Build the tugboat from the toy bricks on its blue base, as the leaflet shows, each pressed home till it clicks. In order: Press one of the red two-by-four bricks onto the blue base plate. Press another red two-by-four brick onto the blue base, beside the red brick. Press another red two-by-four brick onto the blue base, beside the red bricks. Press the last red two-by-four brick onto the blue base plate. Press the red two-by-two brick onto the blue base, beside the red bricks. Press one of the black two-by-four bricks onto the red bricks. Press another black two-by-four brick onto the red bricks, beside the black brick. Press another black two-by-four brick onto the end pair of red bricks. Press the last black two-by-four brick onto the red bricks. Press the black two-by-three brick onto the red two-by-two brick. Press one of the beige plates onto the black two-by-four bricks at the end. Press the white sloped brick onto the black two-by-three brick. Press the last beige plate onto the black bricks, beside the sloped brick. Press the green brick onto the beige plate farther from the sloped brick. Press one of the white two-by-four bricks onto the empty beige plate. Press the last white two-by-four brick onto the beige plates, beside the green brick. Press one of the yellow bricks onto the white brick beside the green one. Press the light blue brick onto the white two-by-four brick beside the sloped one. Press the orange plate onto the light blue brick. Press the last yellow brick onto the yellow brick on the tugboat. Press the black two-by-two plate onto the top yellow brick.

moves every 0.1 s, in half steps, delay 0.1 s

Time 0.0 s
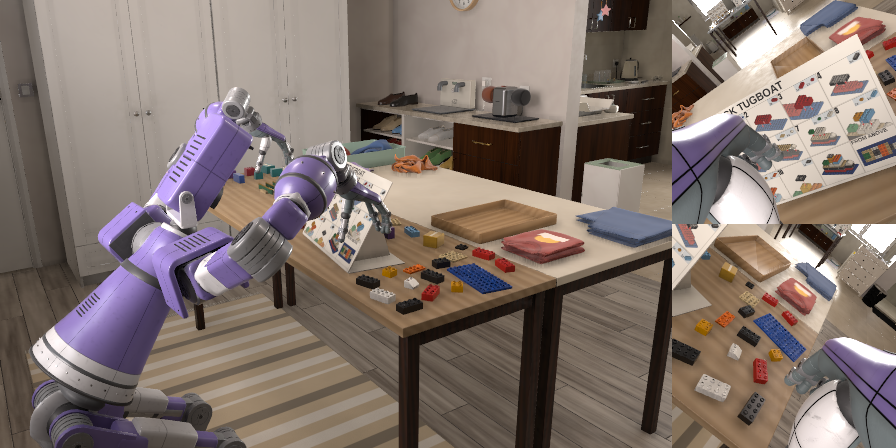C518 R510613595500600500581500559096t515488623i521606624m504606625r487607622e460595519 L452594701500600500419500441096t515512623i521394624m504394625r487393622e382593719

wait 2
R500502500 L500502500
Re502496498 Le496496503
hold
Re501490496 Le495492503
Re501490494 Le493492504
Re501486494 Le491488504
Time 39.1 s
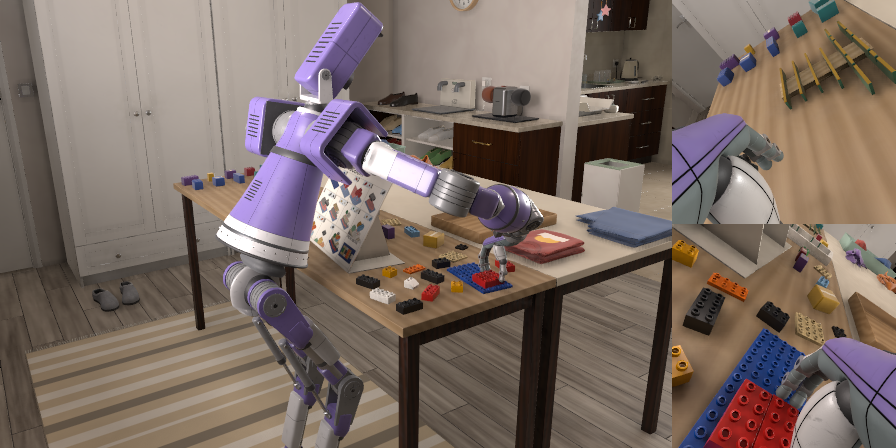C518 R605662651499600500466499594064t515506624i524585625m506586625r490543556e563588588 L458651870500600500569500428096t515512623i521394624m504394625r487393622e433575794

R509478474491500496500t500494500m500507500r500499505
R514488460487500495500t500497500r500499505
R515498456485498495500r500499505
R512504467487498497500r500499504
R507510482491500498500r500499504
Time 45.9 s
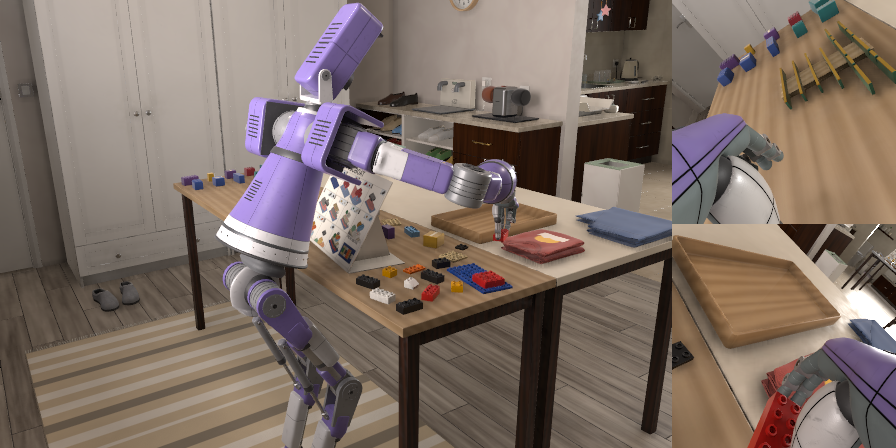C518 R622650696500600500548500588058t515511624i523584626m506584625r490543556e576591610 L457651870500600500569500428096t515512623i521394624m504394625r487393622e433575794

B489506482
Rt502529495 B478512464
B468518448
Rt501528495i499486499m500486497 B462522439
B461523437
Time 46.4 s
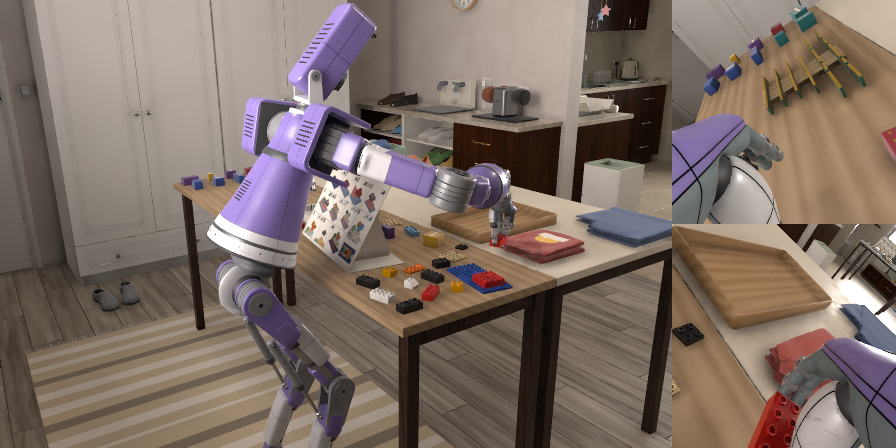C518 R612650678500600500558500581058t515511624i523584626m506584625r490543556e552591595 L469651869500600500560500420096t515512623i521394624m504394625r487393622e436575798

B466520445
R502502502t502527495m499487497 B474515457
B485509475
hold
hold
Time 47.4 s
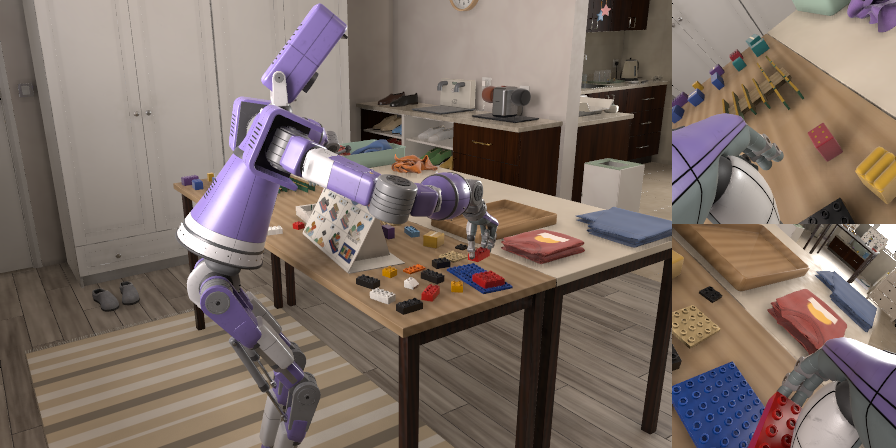C518 R595650656500600500570500572058t515511624i523584626m506584625r490543556e528591585 L484651867500600500547500412096t515512623i521394624m504394625r487393622e440575801

R507506513500518500500
R511514522500536500500
R509524523500546500500
R506532517500548498500
R504538509500540498500
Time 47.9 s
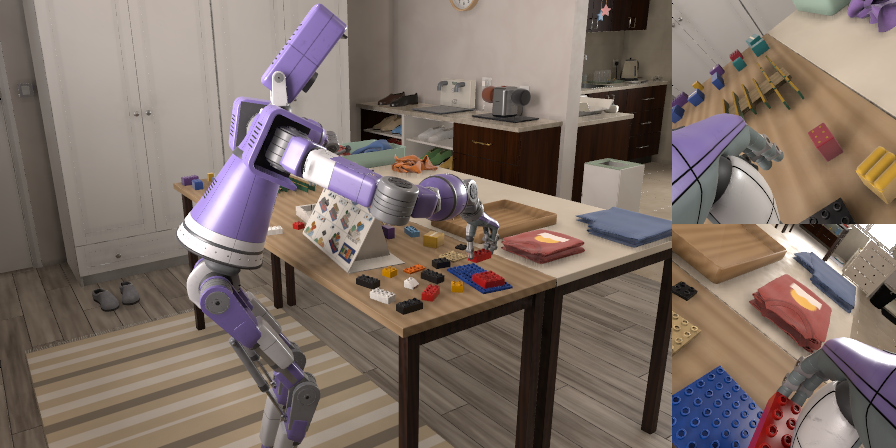C518 R597653659499600500586500551058t515511624i523584626m506584625r490543556e529595590 L484651867500600500547500412096t515512623i521394624m504394625r487393622e440575801

R503536504500528498500
R500522500500516500500
hold
hold
hold
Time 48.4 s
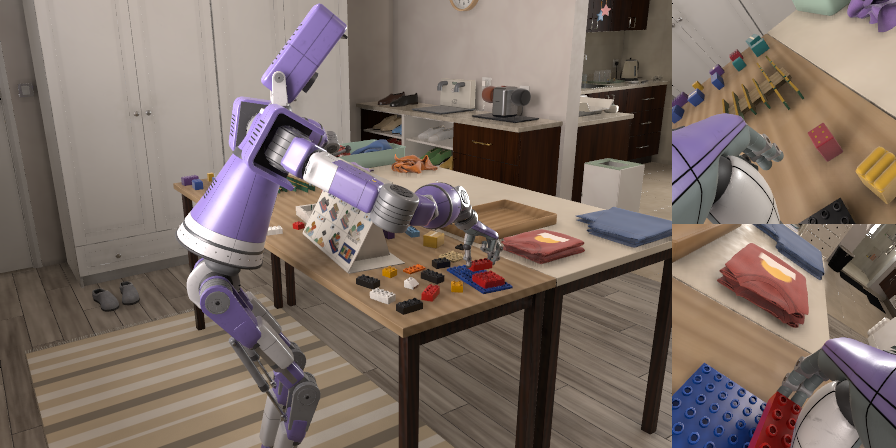C518 R597659660500600500594500535058t515511624i523584626m506584625r490543556e529598592 L484651867500600500547500412096t515512623i521394624m504394625r487393622e440575801

hold
R500502500
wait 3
R498502502
R496504503502498500500
R496506503
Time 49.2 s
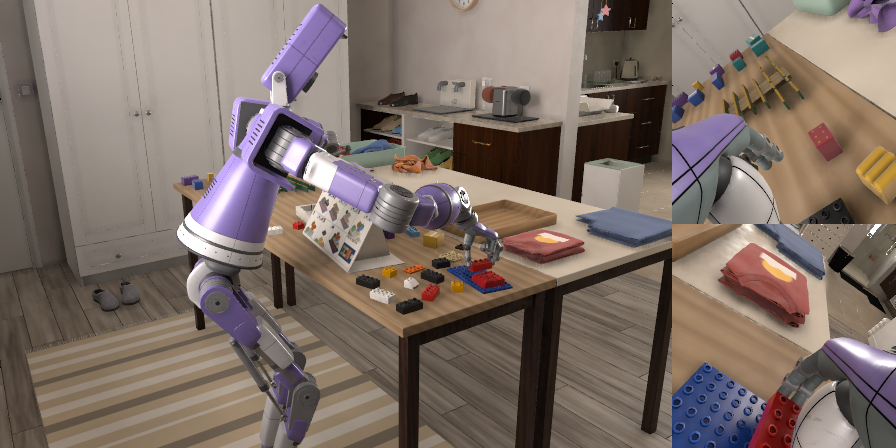C518 R597660660500600500594500535058t515511624i523584626m506584625r490543556e529599592 L484651867500600500547500412096t515512623i521394624m504394625r487393622e440575801

R498508500
R500512500
R500518500
R500518498
R499516496
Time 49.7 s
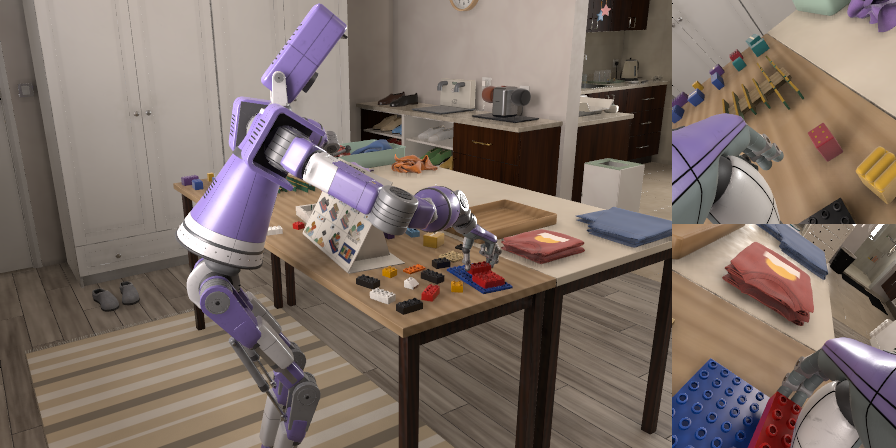C518 R597663661500600501593500536058t515511624i523584626m506584625r490543556e529600593 L484651867500600500547500412096t515512623i521394624m504394625r487393622e440575801

R501512496
R502508500
R500506502
R500508500
R500510500498500509500
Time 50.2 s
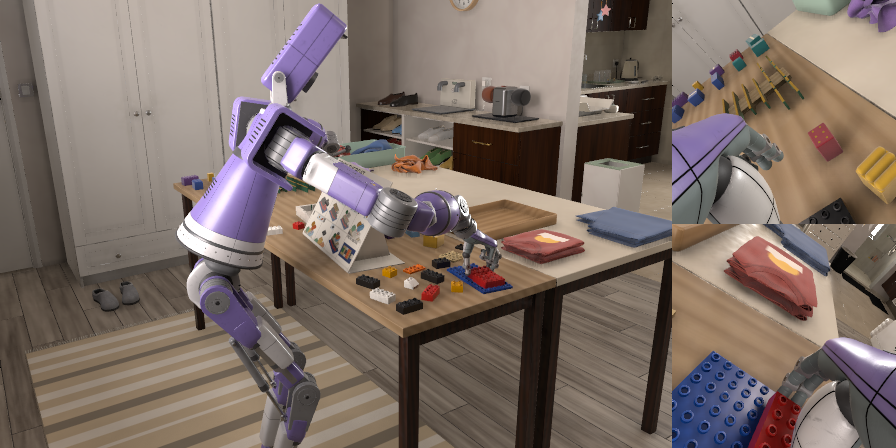C518 R597665660500600501593500536058t515511624i523584626m506584625r490543556e528601593 L484651867500600500547500412096t515512623i521394624m504394625r487393622e440575801

R502512502495500515500
R502516502495500513500
R500518500
R495520497501500496500i500488499m500489499
R493520497505500487500
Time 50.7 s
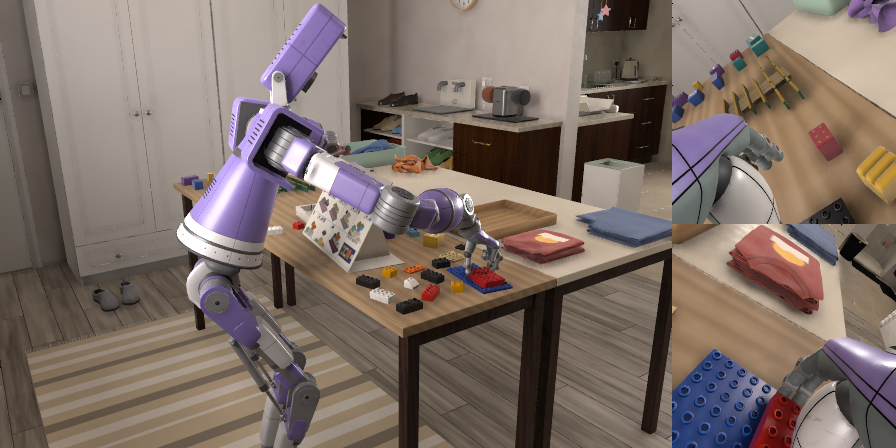C518 R598666661494600499593506535058t515510624i523583625m506583624r490543556e530601595 L484651867500600500547500412096t515512623i521394624m504394625r487393622e440575801

R493514497504500489500e489504486
R498510498
R500508500
hold
hold
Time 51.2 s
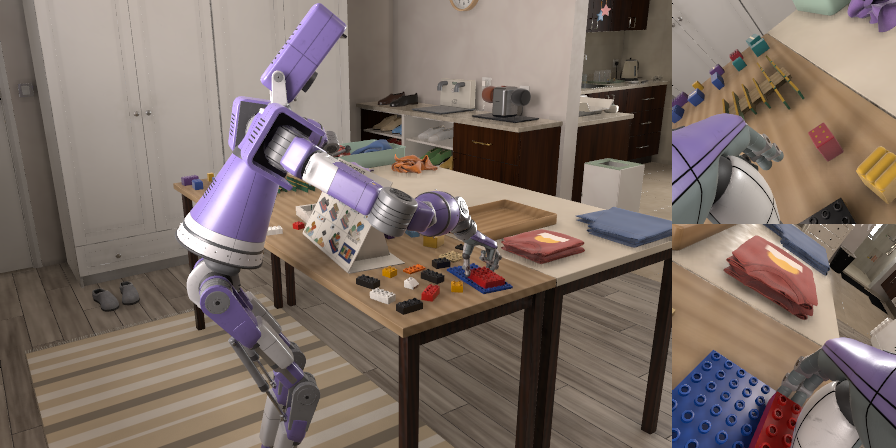C518 R597666660500600501594500535058t515510624i524584625m506584625r490543556e529601593 L484651867500600500547500412096t515512623i521394624m504394625r487393622e440575801

Rt501521497i499490499m500490498
R498506500t500507500i500497500m500497500
R498502500t500499500i500501500m500501500
R498496498t500499500i500501500m500501500
R500482498t500499500i500502500m500502500
R498466498t500498500i500502500m500502500
R487464497499500504500t500494500i500505500m500505500r500499502
R474478491496500509500t500492500i500506500m500506500r500499505
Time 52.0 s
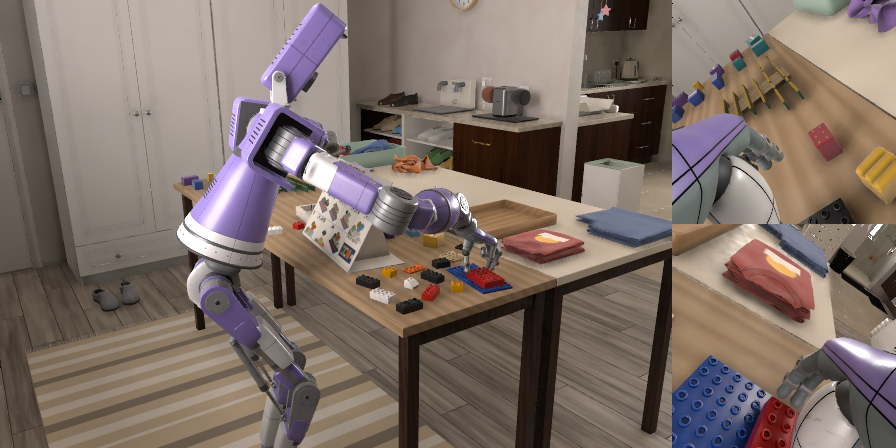C518 R596661660500600501594500535064t515507624i524587625m506587625r490543556e529598591 L484651867500600500547500412096t515512623i521394624m504394625r487393622e440575801

R465490487493500514500t500495500r500499505
R460498484493500516500m500502500r500499506
R467504488494500511500r500499505
R482510491497500507500r500499504
R493518495503500505500
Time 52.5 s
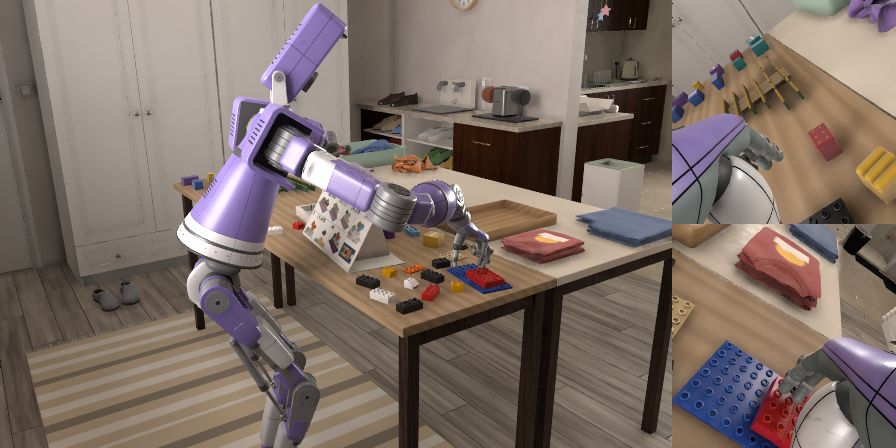C518 R587660657490599496593511535076t514501624i524592625m506592625r490541564e527597588 L484651867500600500547500412096t515512623i521394624m504394625r487393622e440575801

R500524498509502506500
R499532496513502505500r500500501
R497542496509502506500
R494542499491498504500
R492536502474496501500i501505500m501504501
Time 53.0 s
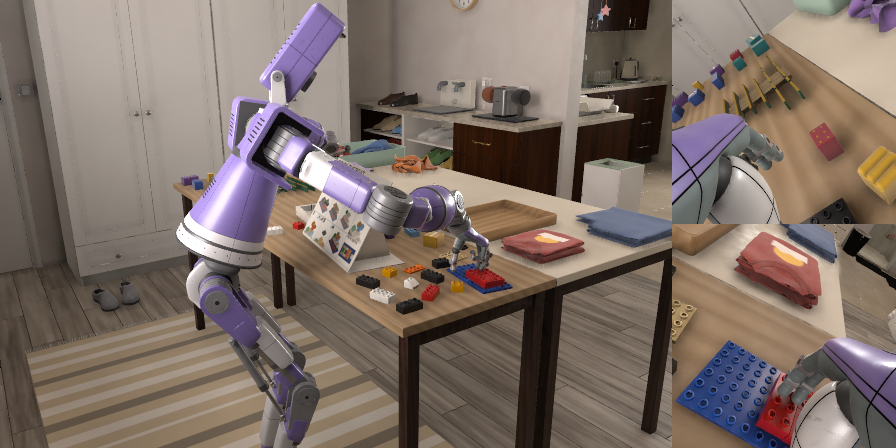C518 R588662657490599505594508535072t514501624i523588625m506589624r490540566e526598587 L483651867501600500547500412096t515512623i521394624m504394625r487393622e440575801

R492528502478498504500i501506500m501505501e516502519
R493518497492500510500
R493510495i502507500m500505501
R493502495i502506500
R494494499i502505500
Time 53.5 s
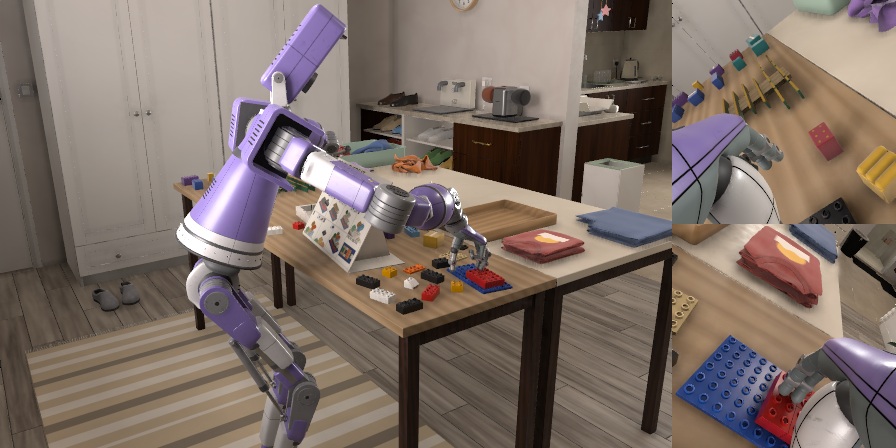C518 R587661656491600497593509535077t514501624i523592625m507593626r490540566e527597587 L484651867500600500547500412096t515512623i521394624m504394625r487393622e440575801

R498488500
Ri500499500m500499499
R500496500i499497500m500498499
Ri499496500
Rm500499500
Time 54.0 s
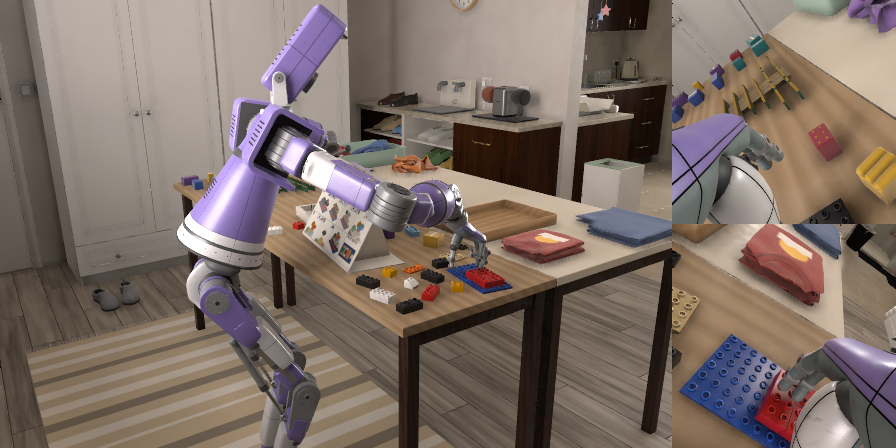C518 R586659656489599496593512535077t514501624i524593625m506593625r490540566e527596587 L484651867500600500547500412096t515512623i521394624m504394625r487393622e439575801

R500498500t501499500i499500500m500501500
R495484497500498500500m500501500
R488468490502492500500i500501500
R470468473504478497500t500499500
R451476459505462497500
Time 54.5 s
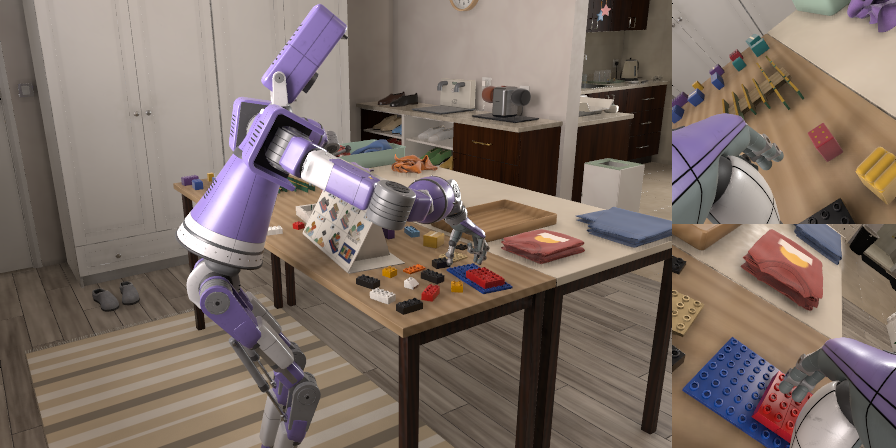C518 R583654654490599496590511542078t515500624i524593625m506594625r490540566e525593583 L484651867500600500547500412096t515512623i521394624m504394625r487393622e439575801

R437486450505454497500
R434494446507452496500
R431502445507452496500
R431508445505452495500
R434518448505454495500
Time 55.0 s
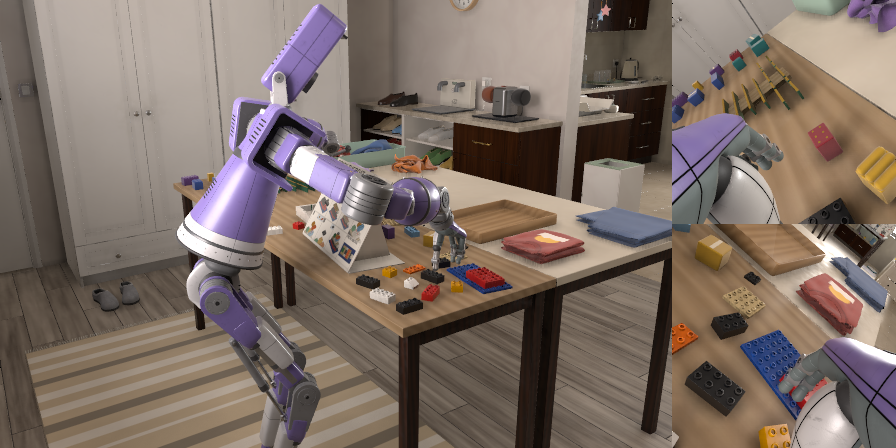C518 R567653640496600498565504576079t515500624i524593625m506594625r490540566e509584566 L484651867500600500547500412096t515512623i521394624m504394625r487393622e439575801

R441528453505456495500
R463538469505468495500
R483542485502484498500
R495530495500494500500
hold
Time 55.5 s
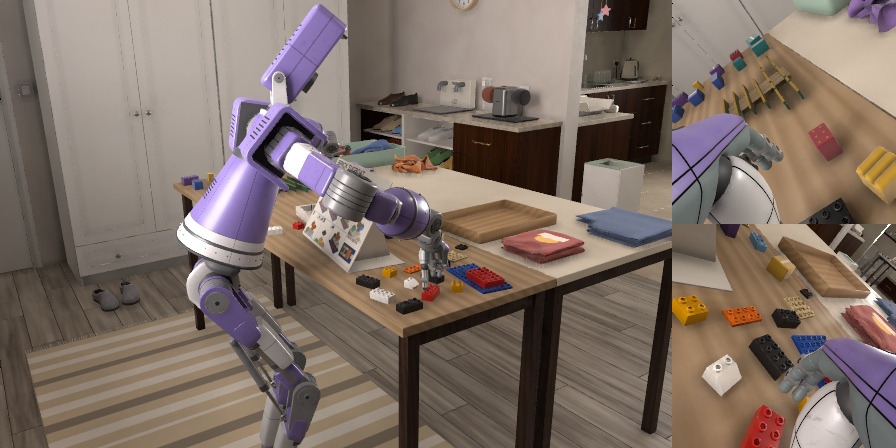C518 R558661633500600500545500589079t515500624i524593625m506594625r490540566e503582562 L484651867500600500547500412096t515512623i521394624m504394625r487393622e439575801

R500502500
hold
R500502500
R502514500
R502526502
R500530502
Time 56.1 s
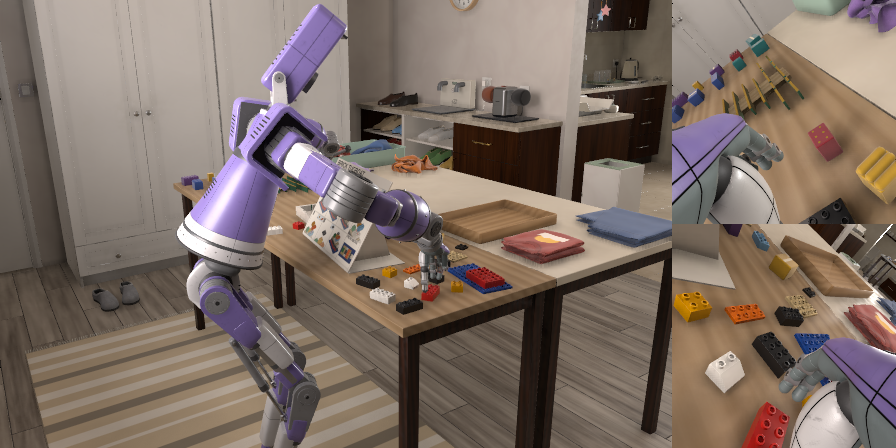C518 R558663633500600500545500589079t515500624i524593625m506594625r490540566e504583562 L484651867500600500547500412096t515512623i521394624m504394625r487393622e440575801

R500528500
R500518500
hold
hold
Rt500504500i500497500m500497500
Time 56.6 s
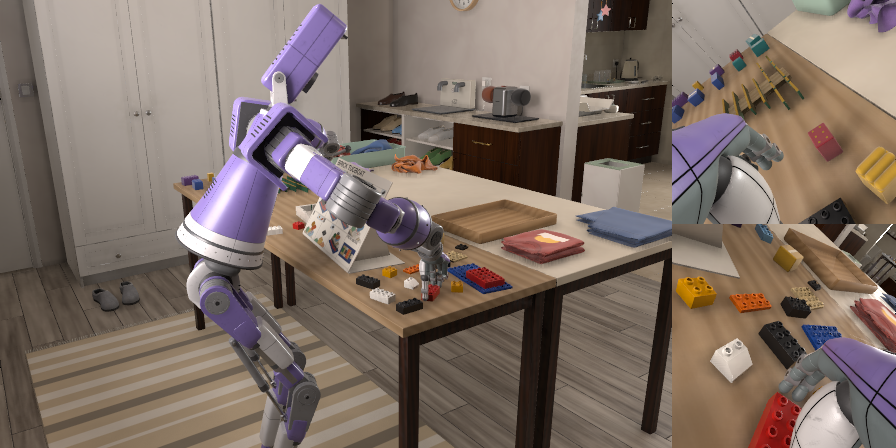C518 R558668633500600500545500589078t515500624i524593625m506594625r490540566e505585563 L484651867500600500547500412096t515512623i521394624m504394625r487393622e440575801

Rt500510500i500491500m500491500
Rt500513500i500487500m500488500
Rt500503500i500499500m500496500
Rt500510500i499496500m500497500r500500499
Rt501525497i499489499m500491498r500500497
Rt503538492i499481498m500483496
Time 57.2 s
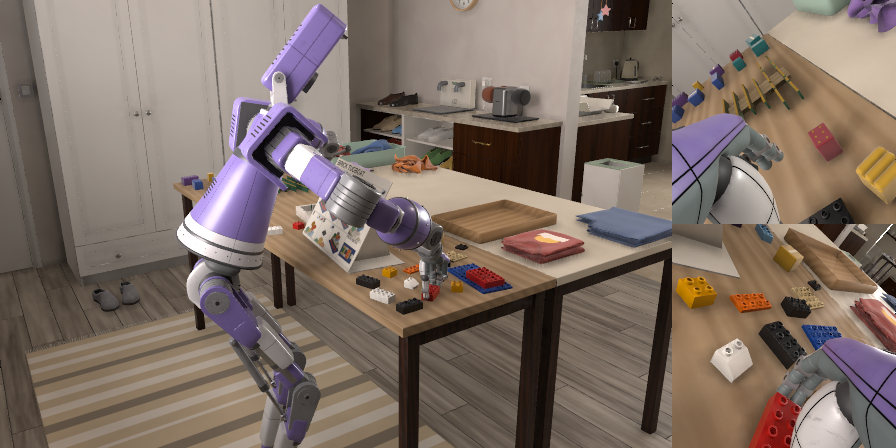C518 R558668633500600500545500589060t515510624i523585625m506585625r490540566e505585563 L484651867500600500547500412096t515512623i521394624m504394625r487393622e440575801

Rt503537491i499480498m499481496r500500497
R500498500t503539490i498478497m499479495r500500497
R500482500t503537491m499480496r500500497
R502462502500502500500t503534492i499480498m500481496r500500497
R508442509500510500500t502531493i499483498m500484497r500500497
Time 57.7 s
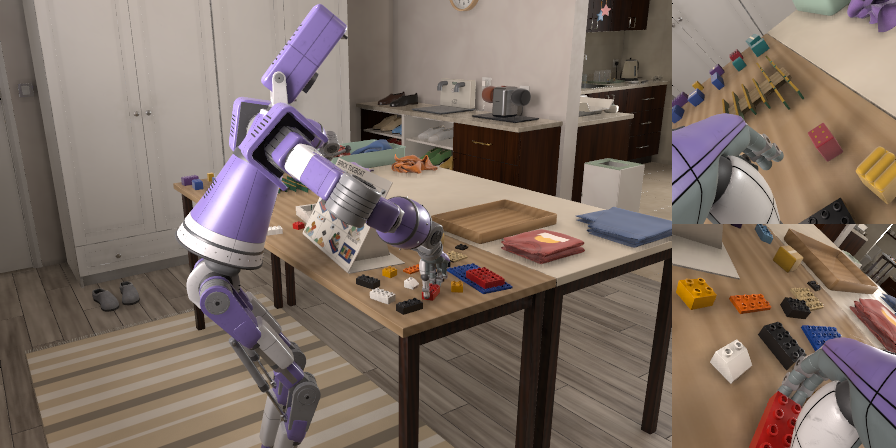C518 R558665633500600500545500589057t515512625i523584625m506584625r490540560e504583563 L484651867500600500547500412096t515512623i521394624m504394625r487393622e440575801

R521432520500518500500t502527495i499485499m500487498
R545440542500530500500t501524496i499487499m499488498r500501498e528500517
R569454566500542500500t501522497i499488499m499489498r500501498e555518538
R581476577500546500500t501520497
R586492582500548500500i499489499m500490498r500501499
